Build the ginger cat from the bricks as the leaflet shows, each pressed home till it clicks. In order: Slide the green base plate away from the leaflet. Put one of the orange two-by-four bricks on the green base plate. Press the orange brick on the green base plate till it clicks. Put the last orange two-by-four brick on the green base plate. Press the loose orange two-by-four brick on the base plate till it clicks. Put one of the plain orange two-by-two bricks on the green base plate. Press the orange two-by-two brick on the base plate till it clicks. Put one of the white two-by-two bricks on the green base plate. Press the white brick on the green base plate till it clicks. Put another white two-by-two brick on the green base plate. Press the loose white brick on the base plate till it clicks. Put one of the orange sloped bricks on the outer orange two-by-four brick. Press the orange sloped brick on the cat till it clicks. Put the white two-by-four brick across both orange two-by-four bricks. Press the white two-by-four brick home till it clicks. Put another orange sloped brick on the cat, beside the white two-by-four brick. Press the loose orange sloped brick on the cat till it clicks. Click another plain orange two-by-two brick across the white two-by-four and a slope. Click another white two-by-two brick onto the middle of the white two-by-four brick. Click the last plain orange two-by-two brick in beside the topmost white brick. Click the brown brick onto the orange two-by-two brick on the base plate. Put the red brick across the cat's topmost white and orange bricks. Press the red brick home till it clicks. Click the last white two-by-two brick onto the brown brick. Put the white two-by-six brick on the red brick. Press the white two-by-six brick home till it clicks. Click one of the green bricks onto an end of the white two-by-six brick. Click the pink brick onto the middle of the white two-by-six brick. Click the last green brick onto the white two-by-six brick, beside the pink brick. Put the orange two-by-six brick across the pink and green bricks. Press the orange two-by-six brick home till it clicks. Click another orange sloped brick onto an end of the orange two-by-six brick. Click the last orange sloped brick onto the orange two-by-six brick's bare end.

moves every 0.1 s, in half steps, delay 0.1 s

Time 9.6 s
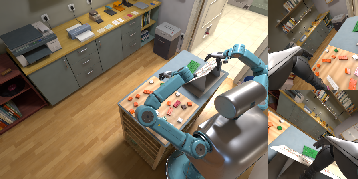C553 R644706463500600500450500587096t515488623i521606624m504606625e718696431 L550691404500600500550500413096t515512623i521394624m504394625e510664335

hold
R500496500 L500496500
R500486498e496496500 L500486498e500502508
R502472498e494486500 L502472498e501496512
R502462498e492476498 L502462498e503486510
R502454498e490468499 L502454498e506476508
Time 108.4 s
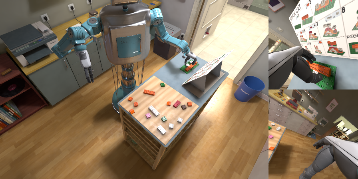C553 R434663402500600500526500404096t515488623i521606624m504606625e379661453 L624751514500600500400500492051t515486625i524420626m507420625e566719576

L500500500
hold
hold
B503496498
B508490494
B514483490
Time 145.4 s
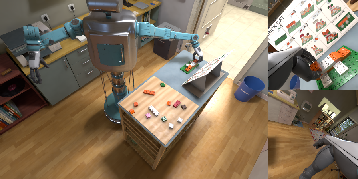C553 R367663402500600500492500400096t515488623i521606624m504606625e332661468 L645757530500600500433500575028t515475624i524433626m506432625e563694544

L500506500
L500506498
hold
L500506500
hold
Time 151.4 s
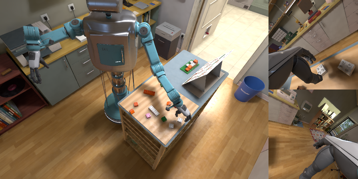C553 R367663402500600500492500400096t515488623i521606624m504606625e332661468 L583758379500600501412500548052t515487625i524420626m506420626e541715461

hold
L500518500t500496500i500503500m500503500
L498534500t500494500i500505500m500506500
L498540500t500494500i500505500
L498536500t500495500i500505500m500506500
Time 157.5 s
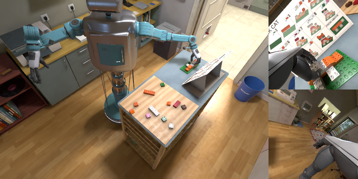C553 R367663402500600500492500400096t515488623i521606624m504606625e332661468 L640758525500600500435500576028t515476624i524433626m507433626e556699546

L500506500
hold
L500506500
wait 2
Lt503484496i499508498m499509497
L500508500t503474492i498512496m499513494
L500512500t504470490i498514495m499515493
L500516500m499514494
L498520502i498513496
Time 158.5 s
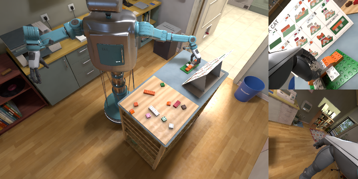C553 R367663402500600500492500400096t515488623i521606624m504606625e332661468 L640758525501600500435500576026t515476624i524435625m507435625e556699546

L498522502
hold
hold
hold
L500508502t502485497i499507499m500507498
L500500502500500502500t500499500i500500501m500501500
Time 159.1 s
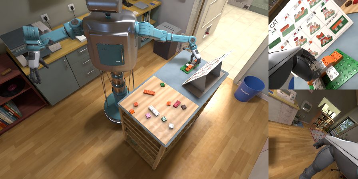C553 R366663402500600500492500400096t515488623i521606624m504606625e332661468 L640759525501600500435500576026t515475624i524435625m506435625e557699545

L500500500t500501500i500499500m500499500
Lt500501499i500499499m500499499
Lt500501499i500498499m500498499
L498496502t500502500i500497500m500498500
L500478500t500508500i500491500m500490500
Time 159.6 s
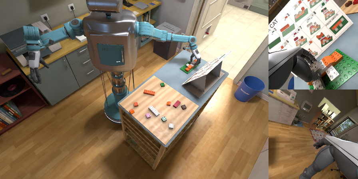C553 R367663402500600500492500400096t515488623i521606624m504606625e332661468 L640759525500600500435500576032t515478624i524432625m506432624e557699545

L496458496500502500500t500509500i500489500m500488500
L477450473500510500500i500491500m500491500
L453454448500520500500t500503500
L434472427500528500500
L426490420500532502500
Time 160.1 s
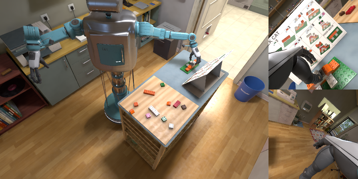C553 R367663402500600500492500400096t515488623i521606624m504606625e332661468 L633748517500600501443500582052t515487624i524420625m507421625e553697550

L423500416498534502500
L421502416498534502500
L422502418498536500500
L420502420498538500500
L418502420498538502500
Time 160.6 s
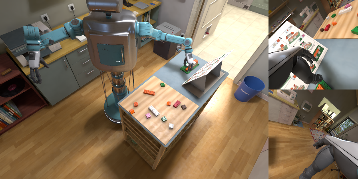C553 R367663402500600500492500400096t515488623i521606624m504606625e332661468 L612748496501600500471500596052t515487624i524420625m507421625e546701552

L418502422500538502500
L418502424500538502500
L418502426500538502500
L418502426498540502500
L418502428498540500500
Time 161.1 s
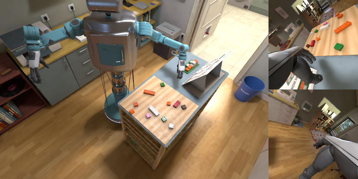C553 R367663402500600500492500400096t515488623i521606624m504606625e332661468 L590748475500600501506499600052t515487624i524420625m507421625e545703550

L416504430500538500500
L416504432500538502500
L416502434498538502500
L414504434498538500500
L412504435500538500500e525520451
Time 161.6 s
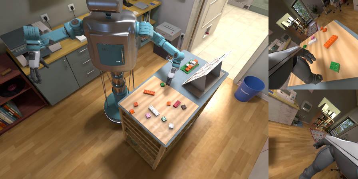C553 R367663402500600500492500400096t515488623i521606624m504606625e332661468 L568749457500600500541500591052t515487624i524420625m507421625e550706543

L413504437500538502500e527522442
L411504437500540502500e529520436
L409504439500540502500
L407504439498538500500
L407506439498536500500
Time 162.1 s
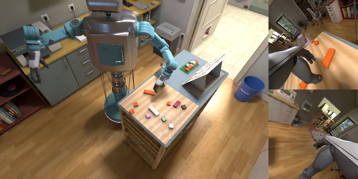C553 R367663402500600500492500400096t515488623i521606624m504606625e332661468 L544751440500600501570499571052t515487624i524420625m507421625e558711527

L405506441500536502500
L405506441500536502500e497524402
L403506443498536502500e483526401
L401506443498534502500e471524401
L403508445500532500500e461520402
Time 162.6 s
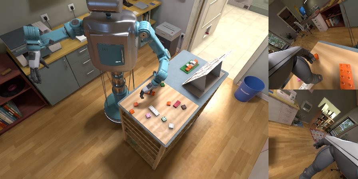C553 R367663402500600500492500400096t515488623i521606624m504606625e332661468 L518752425500600500590500544052t515487624i524420625m507421625e559717502

L407512449500530500500
L432522464500524502500
L461528480498518502500
L484520493
L496508498
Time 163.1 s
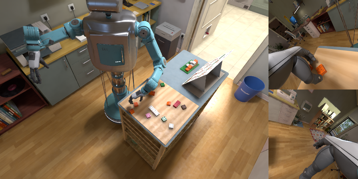C553 R367663402500600500492500400096t515488623i521606624m504606625e332661468 L500757415500600500597500523052t515487624i524420625m507421625e550721483

L500502500
hold
hold
L502518500t500494500i500505500m500504500
L502534502
L500540502t500494500i500505500m500504500
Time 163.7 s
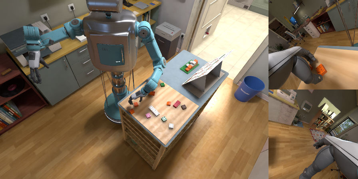C553 R367663402500600500492500400096t515488623i521606624m504606625e332661468 L500759415500600500597500523050t515486624i524421625m507421625e549721483

L500534500t500496500i500504500m500504500
L500526500500498500500t500496500i500504500m500504500
L500516500i500504500m500504500
Lt500496500i500504500m500504500
L500502500t500496500i500504500m500504500
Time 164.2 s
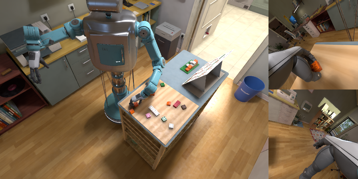C553 R367663402500600500492500400096t515488623i521606624m504606625e332661468 L500767415500600500597500524036t515478624i524429625m506428625e548722484

Lt500496500i500504500m500504500
Lt500496500i500504500m500504500
Lt500498500i499500500m500499500
L500496500t500494499i499501500m500501500
L500480500t500492498i499502499m500502499
L506458502i500503499
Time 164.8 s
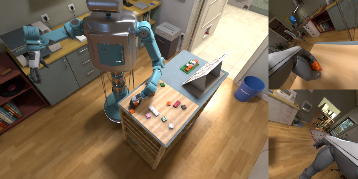C553 R367663402500600500492500400096t515488623i521606624m504606625e332661468 L500767415500600500597500524030t515476625i523432625m507431625e548722484

L530444508500490500500t501493499i500505499m500505499
L559444519500480500500e536488536
L586460528500472500500e541486558
L598478533502466500500t500492498
L604488535502464500500
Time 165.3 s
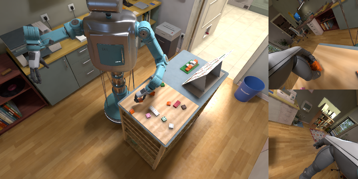C553 R367663402500600500492500400096t515488623i521606624m504606625e332661468 L512755418500600500593500536028t515475625i524432625m507432625e555719491

L604492537500464500500
L602492539500464500500e516480579
L600492541500462498500e504484576
L596494543500462498500
L593494545500462500500
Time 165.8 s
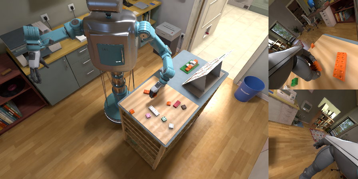C553 R367663402500600500492500400096t515488623i521606624m504606625e332661468 L539752428499600500576501565028t515475624i524432625m507432625e562714512

L591494547502462500500
L589494549502462498500
L585494552500462498500
L583494554500462498500
L583496558502462500500
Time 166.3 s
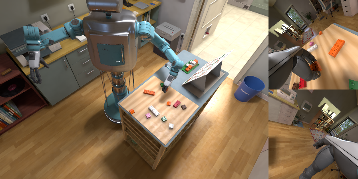C553 R367663402500600500492500400096t515488623i521606624m504606625e332661468 L563750441500600500549501587028t515475624i524432625m507432625e559710529

L581496558502464500500e474496537
L577496560500464500500e474496533
L575496562500462498500
L576496566500462498500
L574496568502462498500
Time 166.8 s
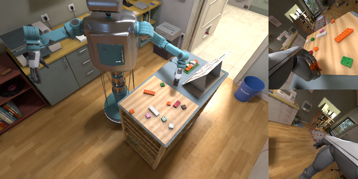C553 R367663402500600500492500400096t515488623i521606624m504606625e332661468 L584749457499600500516500599028t515475624i524432625m507432625e552708539

L572498570502462500500
L570498572500462500500
L568498576500462500500
L568498580502462498500
L567498585502462498500
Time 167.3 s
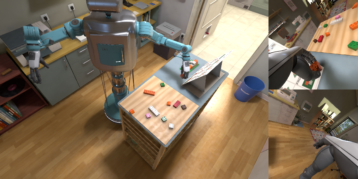C553 R367663402500600500492500400096t515488623i521606624m504606625e332661468 L604748476499600500481500598028t515475624i524432625m507432625e548705546

L565498587500462500500
L563498591500464500500
L561498591500464498500t502492498m499504498
L559500593502466498500
L557504591502468500500
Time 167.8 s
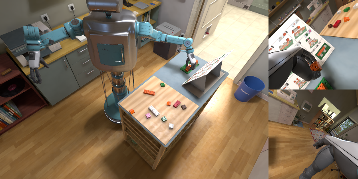C553 R367663402500600500492500400096t515488623i521606624m504606625e332661468 L621748500500600499449500586028t515475624i524432625m507432625e546702550

L550516579500476500500
L539530564500484498500
L524538539
L513536515502498500500t500492499
L504524502
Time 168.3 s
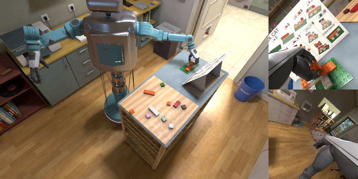C553 R367663402500600500492500400096t515488623i521606624m504606625e332661468 L632753519500600499434501575028t516475624i524432625m506433625e549701550

hold
hold
hold
L502502504500502500500
L504504506500504500500
